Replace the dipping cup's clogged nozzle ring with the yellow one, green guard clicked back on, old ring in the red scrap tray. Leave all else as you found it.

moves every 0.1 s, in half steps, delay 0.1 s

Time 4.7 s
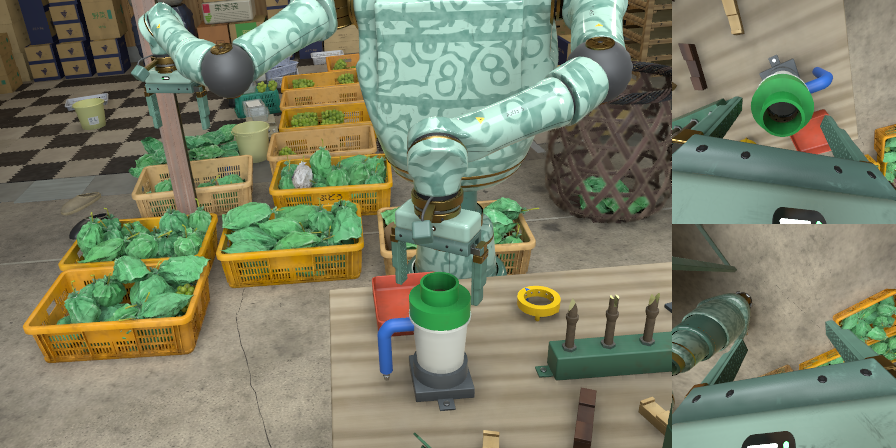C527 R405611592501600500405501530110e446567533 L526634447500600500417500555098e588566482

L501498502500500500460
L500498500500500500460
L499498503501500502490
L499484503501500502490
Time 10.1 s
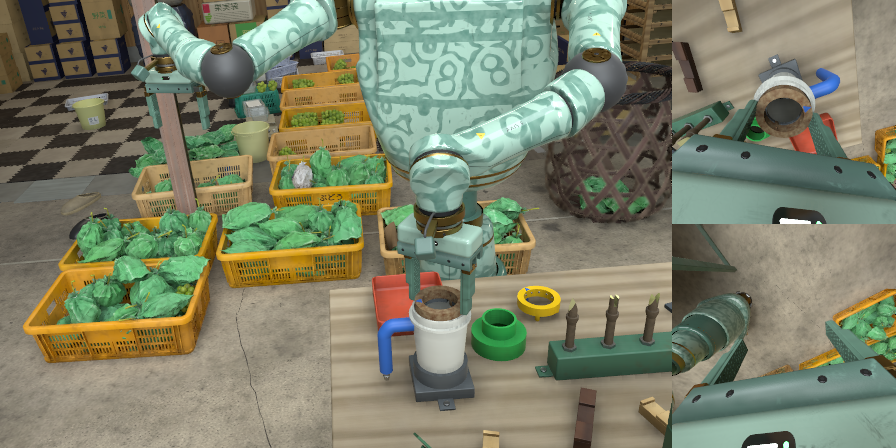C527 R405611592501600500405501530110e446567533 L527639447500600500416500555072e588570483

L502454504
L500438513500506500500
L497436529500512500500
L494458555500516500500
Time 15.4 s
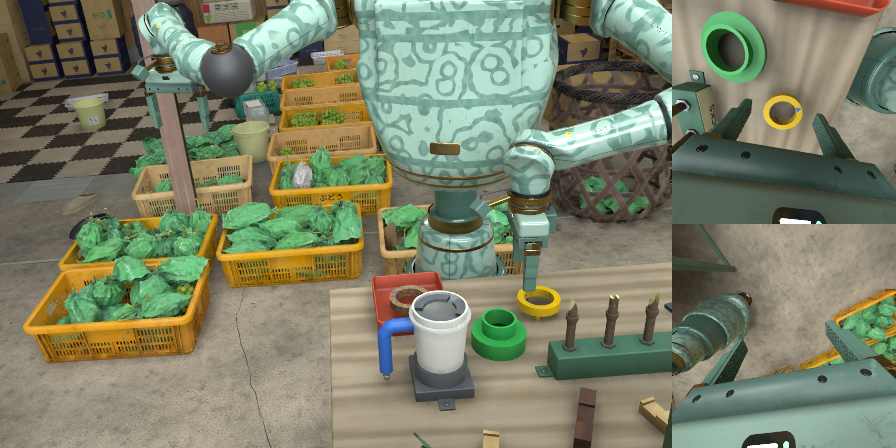C527 R405611592501600500405501530110e446567533 L571657489500600500508500600086e640578490

L521528498
L504510500
hold
hold
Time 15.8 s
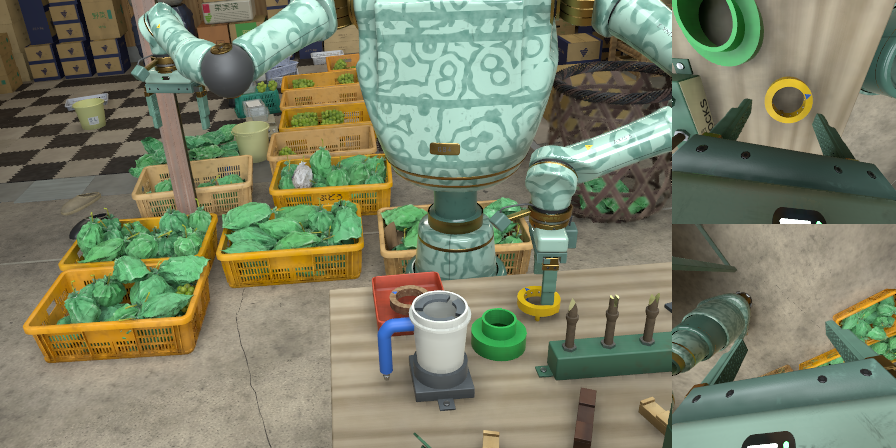C527 R405611591501600500405501530110e446567533 L577663488500600501514499599086e644580493

L497514506498500501510
L493530513498498501500
L494536510500498500500
L499532503
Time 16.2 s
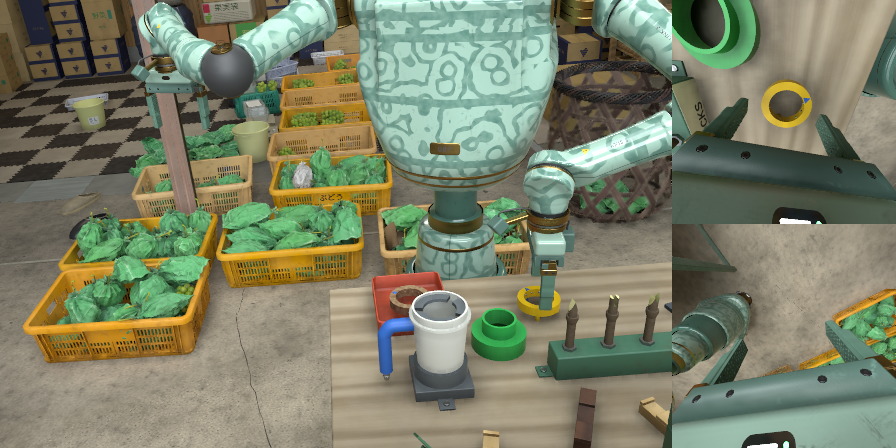C527 R405611592501600500405501530110e446567533 L577667489500600500513500599096e643582494

L501520502
hold
hold
hold
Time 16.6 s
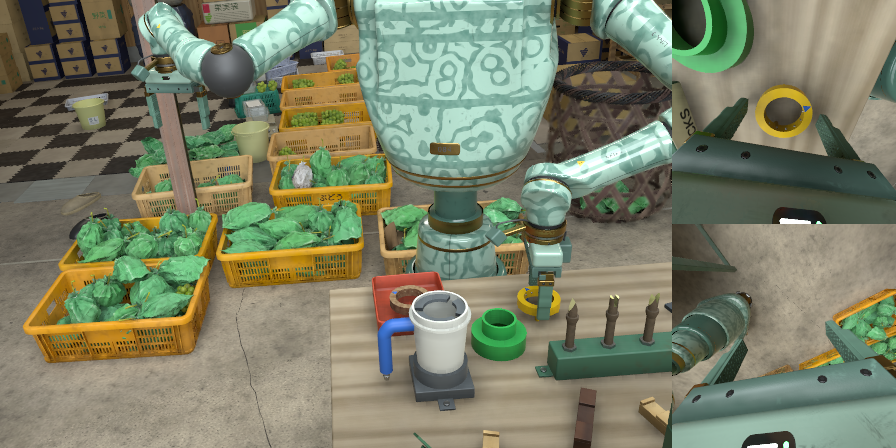C527 R405611592501600500405501530110e446567533 L576671490500600500513500599096e641585494

L500500500500500500460
L500500500500500500460
L500498500500500500460
L500498500500500500490
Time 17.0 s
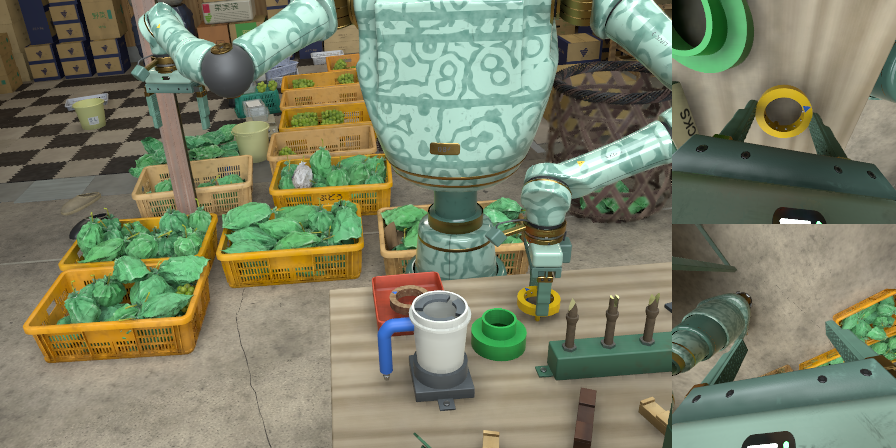C527 R405611592501600500405501530110e446567533 L576671490500600500513500599072e641585494

L500486500500500500490
L500462500500498500490
L495434494500492500500
L483414484500480500500
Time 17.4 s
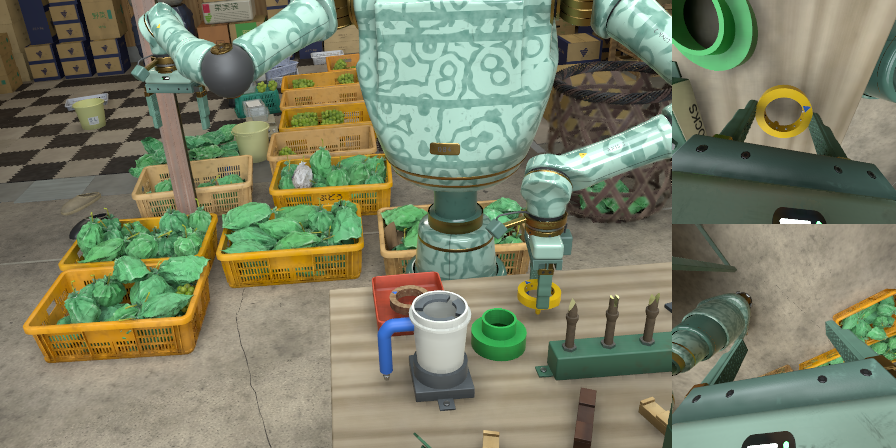C527 R405611591501600500405501530110e446567533 L576666490500600500511500599072e642583494

L470410473500468500500
L457420464502464499500e466456466
L449432459502464499500
L447442455500462500500
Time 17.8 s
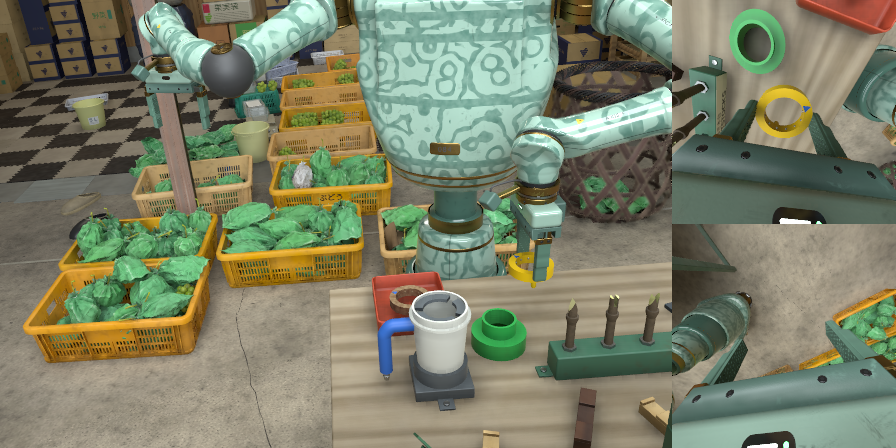C527 R405611592501600500405501530110e446567533 L569648483500600500488500599072e639574488

L447450455500462500500
L447456455500462500500
L445460454500462500500
L444464452500464500500
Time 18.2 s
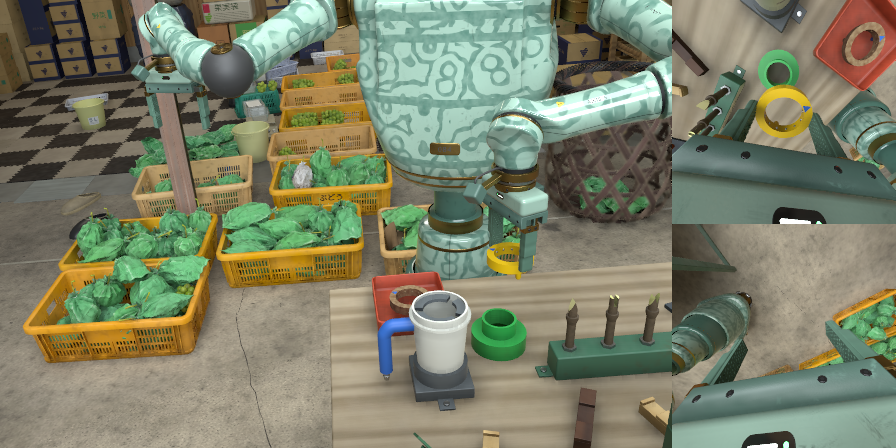C527 R405611592501600500405501530110e446567533 L557637473500600501460499592072e629568482

L443468451498464501500
L440470450498462501500
L437472447500462500500
L431476441500464500500
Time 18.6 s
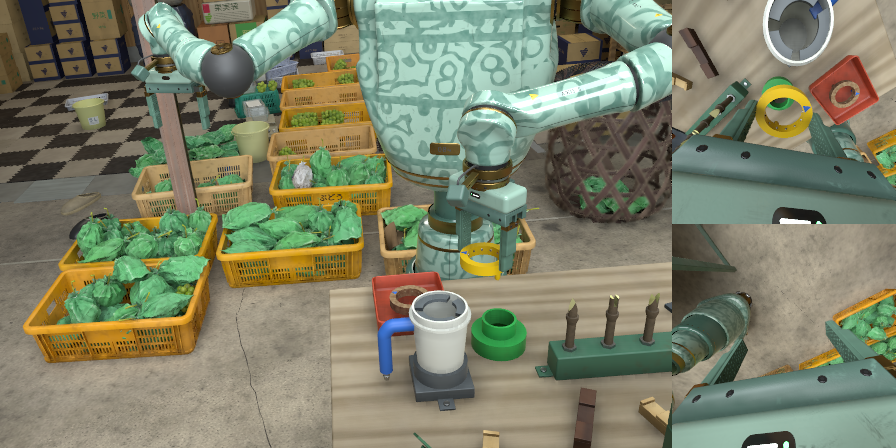C527 R405611592501600500405501530110e446567533 L544630462500600501436499577072e615563479

L430486439498466501500
L431498441498468501500
L445514454497476499500
L469530475497486499500
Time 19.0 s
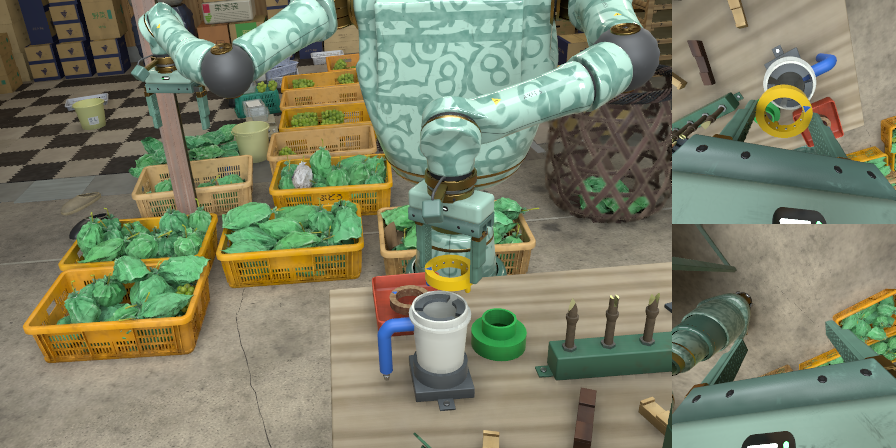C527 R405611591501600500405501530110e446567533 L529628449500600501419499559072e596562480

L490530489498494501500
L501516497
L503504501498500501500
hold
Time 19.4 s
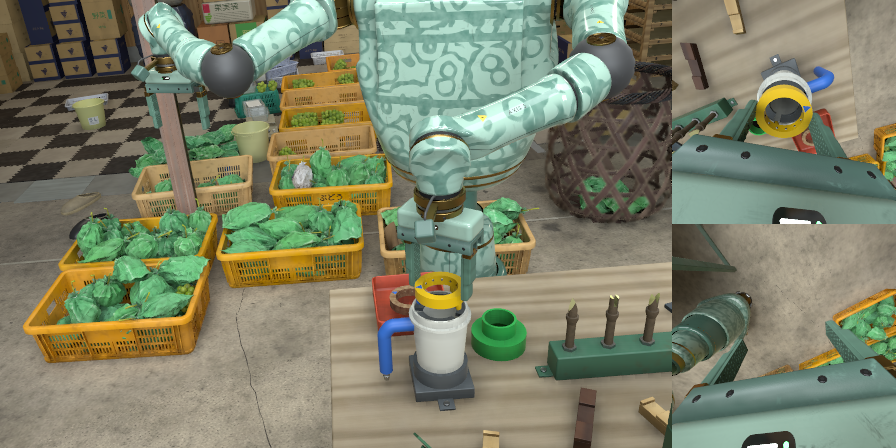C527 R405611591501600500405501530110e446567533 L527633447500600500416500555072e589565482

hold
L500508500
L500516500500498500500
L498520501
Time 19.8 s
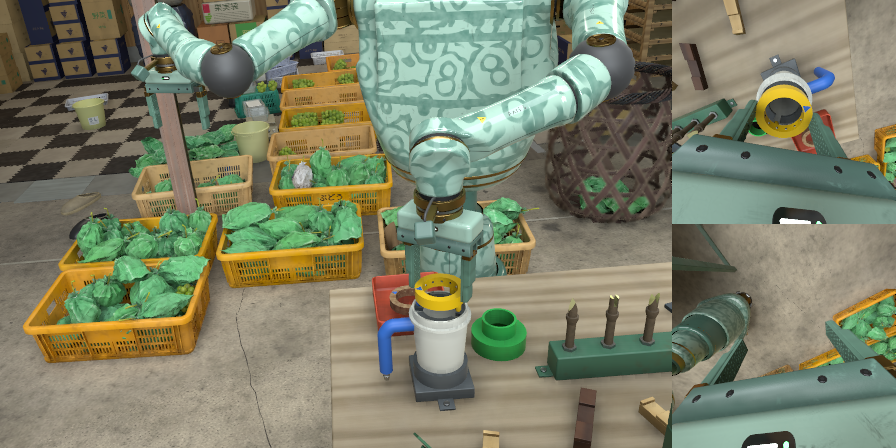C527 R405611592501600500405501530110e446567533 L527634447500600500416500555072e589565482

L498520501
L501518502
L501516502
hold
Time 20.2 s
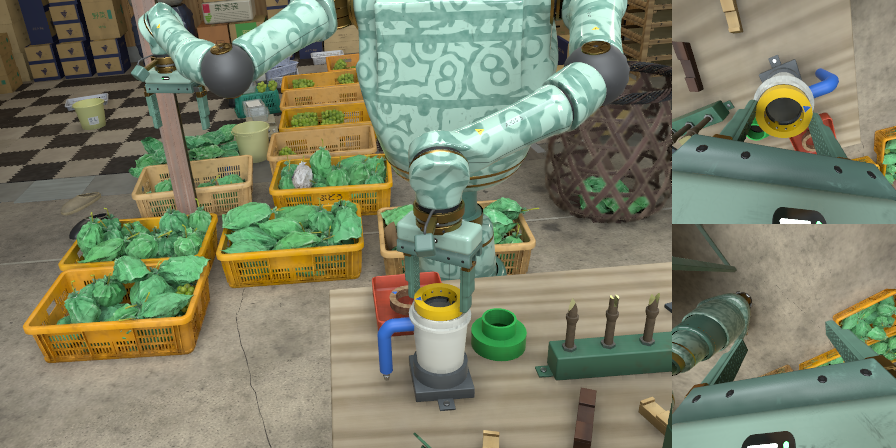C527 R405611592501600500405501530110e446567533 L527639447500600500416500554072e588568483

L500502500
hold
hold
L501500502500500500524
hold
